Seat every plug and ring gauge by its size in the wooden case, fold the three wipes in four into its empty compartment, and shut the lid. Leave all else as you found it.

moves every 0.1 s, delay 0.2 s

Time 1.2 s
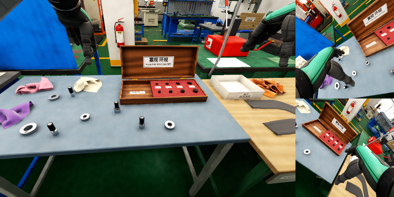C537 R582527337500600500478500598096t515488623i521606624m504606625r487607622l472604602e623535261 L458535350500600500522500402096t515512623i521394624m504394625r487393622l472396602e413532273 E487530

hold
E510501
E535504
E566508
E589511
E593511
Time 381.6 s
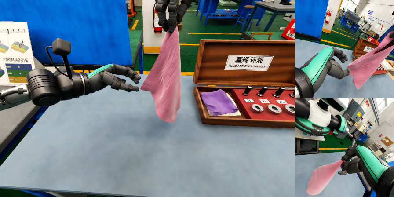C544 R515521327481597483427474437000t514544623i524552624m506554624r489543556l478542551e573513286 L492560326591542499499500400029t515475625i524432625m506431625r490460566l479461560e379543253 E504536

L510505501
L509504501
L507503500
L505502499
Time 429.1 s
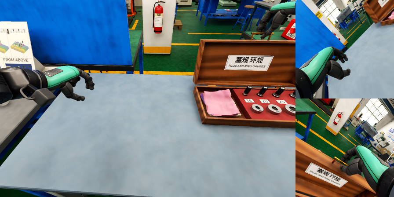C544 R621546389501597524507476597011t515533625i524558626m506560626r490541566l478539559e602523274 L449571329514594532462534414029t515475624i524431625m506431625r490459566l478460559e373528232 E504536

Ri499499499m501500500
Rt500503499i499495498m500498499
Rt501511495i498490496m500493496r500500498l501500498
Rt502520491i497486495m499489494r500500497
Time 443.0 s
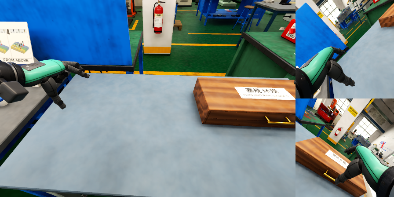C544 R611561308497589546495454589096t515488623i524604625m506605626r490541566l478539559e613498187 L444563323514594531462534414096t515512623i524395624m506394625r490459566l478460559e374521222 E504536

R499497501 L499498499
hold
hold
hold
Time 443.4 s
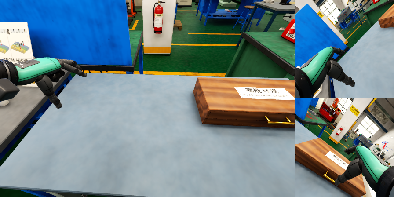C544 R610559308497590544494456590096t515488623i524606624m506606626r490541566l478539559e609490190 L443561322514594531462534414096t515512623i524395624m506394625r490459566l478460559e374520220 E504536

hold
hold
hold
hold
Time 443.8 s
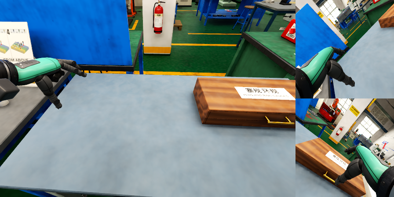C544 R610559308497590544494456590096t515488623i524606624m506606626r490541566l478539559e609490190 L443561322514594531462534414096t515512623i524395624m506394625r490459566l478460559e374520220 E504536

hold
hold
hold
hold
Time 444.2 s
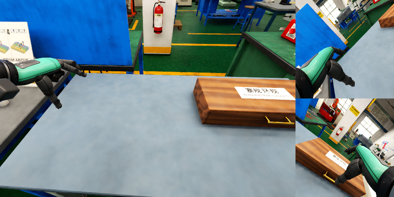C544 R610559308497590544494456590096t515488623i524606624m506606626r490541566l478539559e609490190 L443561322514594531462534414096t515512623i524395624m506394625r490459566l478460559e374520220 E504536

done
